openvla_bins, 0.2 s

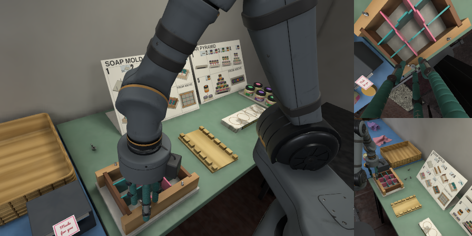R -77 209 485, -9 82 57, 75 -33 58, 44. Base. Camera 539, 8 -82 -57

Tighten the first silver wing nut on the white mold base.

128 128 128 130 105 112 7 128 128 128
